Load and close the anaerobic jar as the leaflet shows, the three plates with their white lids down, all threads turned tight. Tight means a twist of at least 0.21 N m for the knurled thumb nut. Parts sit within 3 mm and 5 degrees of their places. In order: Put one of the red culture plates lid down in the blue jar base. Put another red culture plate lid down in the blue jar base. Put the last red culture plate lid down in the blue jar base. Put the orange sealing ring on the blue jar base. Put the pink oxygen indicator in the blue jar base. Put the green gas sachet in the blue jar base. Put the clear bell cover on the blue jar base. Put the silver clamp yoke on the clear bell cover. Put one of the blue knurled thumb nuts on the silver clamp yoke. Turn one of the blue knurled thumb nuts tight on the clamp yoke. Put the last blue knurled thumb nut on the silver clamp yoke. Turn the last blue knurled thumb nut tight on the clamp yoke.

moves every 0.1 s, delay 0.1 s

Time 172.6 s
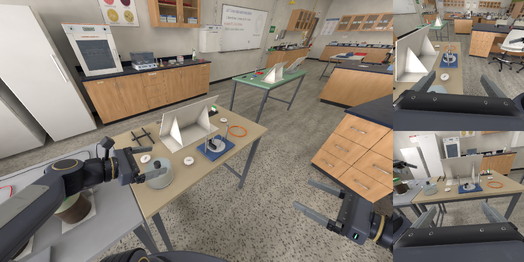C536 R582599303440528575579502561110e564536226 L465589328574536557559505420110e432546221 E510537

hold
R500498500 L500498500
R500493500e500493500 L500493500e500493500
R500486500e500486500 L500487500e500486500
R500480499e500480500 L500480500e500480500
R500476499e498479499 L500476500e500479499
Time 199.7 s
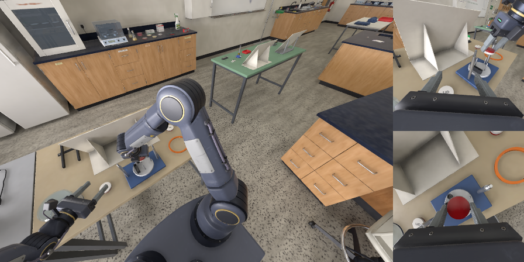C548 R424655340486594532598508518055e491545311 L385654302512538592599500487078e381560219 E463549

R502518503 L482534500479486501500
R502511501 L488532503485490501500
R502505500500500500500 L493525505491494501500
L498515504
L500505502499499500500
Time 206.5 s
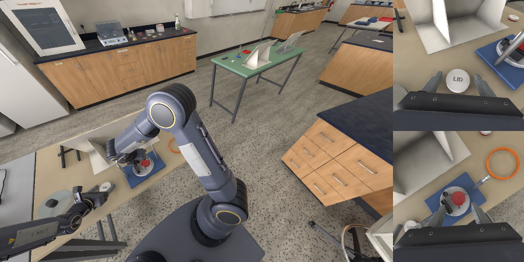C548 R425653335496594535599499514062e486547308 L377681310496562579600500506078e377571239 E463549

hold
L501498500500500500467
hold
hold
hold
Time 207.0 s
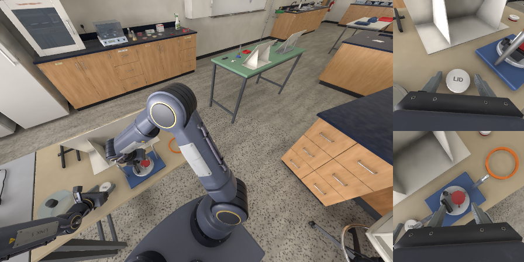C548 R425653335496594535599499514062e486546308 L377681310496562579600500506078e376571239 E463549

hold
hold
hold
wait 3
R500498496497500504500 L501494500
R497497490494499510504 L502487499501501500500
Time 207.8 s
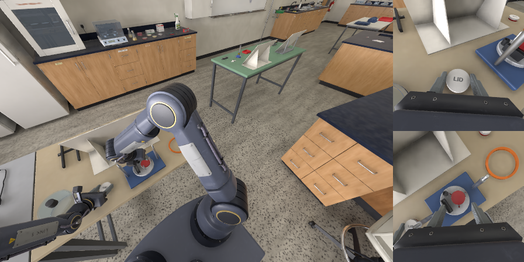C548 R425653335496594535599499514062e486546308 L377681310496562579600500506055e376571239 E463549

R494495483490499517500 L505477497503502498500
R492493478486498523505 L507469495507503494500
R490490475484498527500 L510465493512505490500
R490489474483498528507 L513464490517507487500
R489489473483498528500 L516466487519508484500
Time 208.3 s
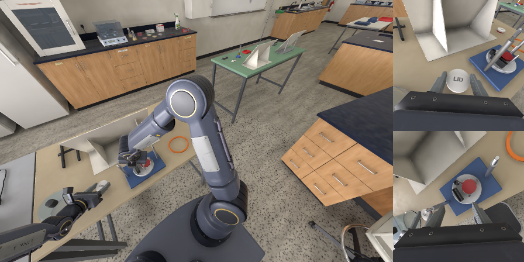C548 R421651326466592517594532513067e498543313 L379669309503554584600492501055e377566228 E463549

R490489474484497528500 L517468486520508483500
R490488473484497528500 L517468485521509483500
R491486474483497528504 L517467485521509483500
R491485474483498528500 L516467485520509483500
R492485474483498529500 L516467484521509482500
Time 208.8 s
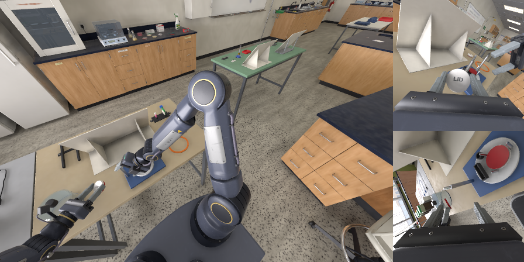C548 R416645313426566491566575501073e509546324 L387653302527519595592467480055e374570216 E463549

R492485474483497528500e493536538 L515467483521509483500
R493485475483497528500e489545541 L514467482521508483500
R492484476483498529500 L514467483521508483500
R491483475484498528503 L513468483520508483500
R488484478486498525500 L511472485518507486500
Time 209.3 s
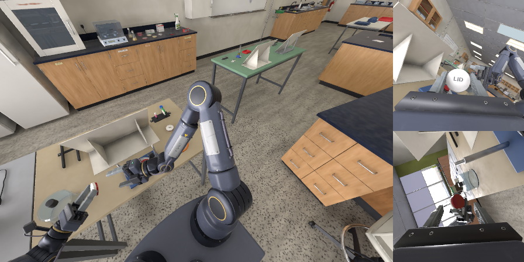C548 R411637300405518475523594477073e505565342 L394636293540475588575453453055e369579210 E463549

R488487482489498519500 L508479488514505489500
R492492488493498513500 L506487492509504493500
R497497494497499506500 L503493496504502497500
R500499498499500502500
hold
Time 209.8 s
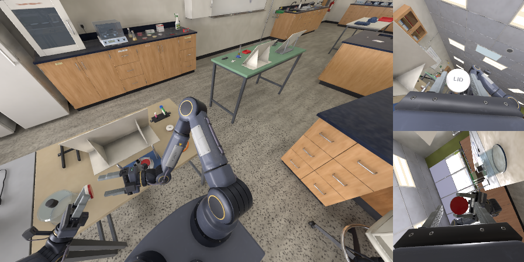C548 R406632293405485472496592462076e496584350 L397627288541451577562453437055e367586208 E463549

hold
hold
R498498498
R494497494
R488495490
R484494487
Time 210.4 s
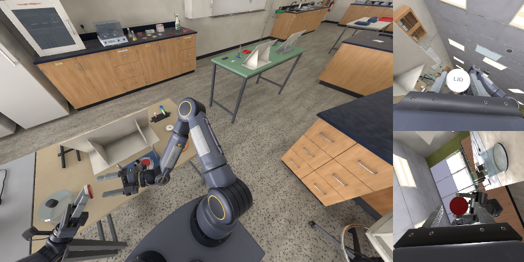C548 R404631291405484472496592461076e495584349 L397627288541451577562453437055e366585208 E463549

R485494488
R490495491500499500500
R496497496
hold
hold
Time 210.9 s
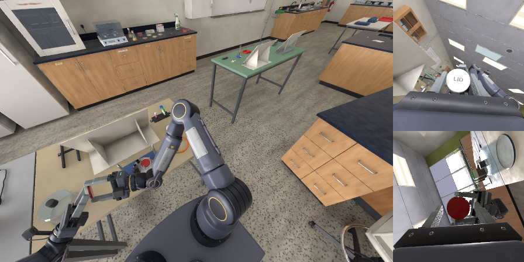C548 R398629287405484471497592461076e489584347 L397627288541451577562453437055e367585209 E463549

R502499500500500500469
hold
hold
hold
hold
hold
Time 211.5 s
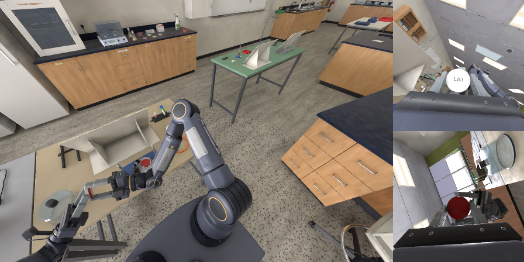C548 R398629287405484471497592461055e489584346 L397627288541451577562453437055e366585209 E463549

hold
hold
L502499499500500500523
hold
hold
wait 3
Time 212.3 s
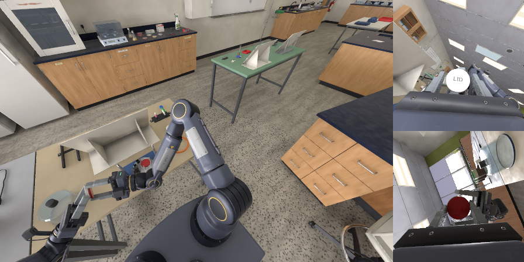C548 R398629287405485471497592461055e489584346 L398627288541451577562453437074e367585208 E463549

hold
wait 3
R507503506501501498500 L495498496499499501500
R512506512503501495500 L489496491497498502500
R516511520508501488500 L484497488492496507500
R517514526512501481500 L483499488487494511500
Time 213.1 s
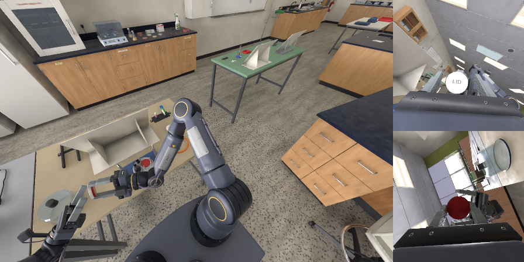C548 R400631289405488472499593463055e492582347 L395626286540453578563452439078e368583207 E463549

R516517530515502475500 L484501490482491515500
R513518530516502473500 L488504493479489517500
R512517529516502472500 L490506495478489518500
R513516530517502472500 L490506495478489518500
R514516531517503472500 L489506493478489518500
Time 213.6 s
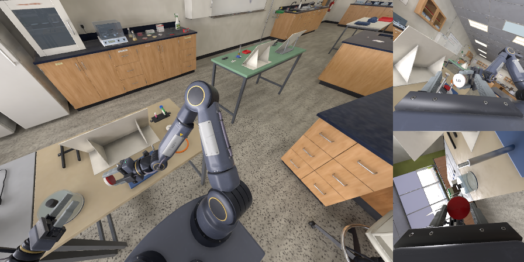C548 R406639304409534477538591486055e505559338 L387628282534490593583456465078e381561202 E463549

R515516531517503472500 L488506492477488519500
R515515531517502472500 L488506492477488519500
R516514531517502472500 L488505492478489518500
R516514532517503472500 L488505491478489518500
R517513531517503472500 L488504491480490517500
